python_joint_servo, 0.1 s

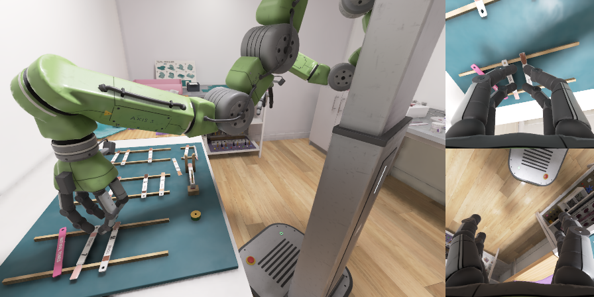R joints -26 -46 74 87 115 154 35, 332 -70 136, 0 0 -100, -28 96 0, 126, tips 18 -74 147, 18 74 147, -18 74 147, -18 -74 147. L joints 83 13 16 80 125 142 87, 134 648 63, 0 0 -100, -70 -71 0, 9, tips 19 13 147, 18 -13 147, -18 -12 147, -18 12 147. Torso joints 753. Base. Camera -244 660 370, 68 -59 -44, -65 -76 2
right.servo_j([-0.461, -0.806, 1.297, 1.518, 2.007, 2.688, 0.610])
right.gripper.move(0.126)
right.move_thumb(0.018, -0.074, 0.147)
right.move_index(0.018, 0.074, 0.147)
right.move_middle(-0.018, 0.074, 0.147)
right.move_ring(-0.018, -0.074, 0.147)
left.servo_j([1.453, 0.236, 0.276, 1.404, 2.178, 2.475, 1.514])
left.gripper.move(0.009)
left.move_thumb(0.019, 0.013, 0.147)
left.move_index(0.018, -0.013, 0.147)
left.move_middle(-0.018, -0.012, 0.147)
left.move_ring(-0.018, 0.012, 0.147)
torso.move(0.753)
base.move(0.000, 0.000, 0.000)

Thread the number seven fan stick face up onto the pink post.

left.servo_j([1.475, 0.347, 0.189, 1.337, 2.253, 2.378, 1.791])
left.move_index(0.018, -0.012, 0.147)
left.move_middle(-0.018, -0.013, 0.147)
left.move_ring(-0.018, 0.013, 0.147)
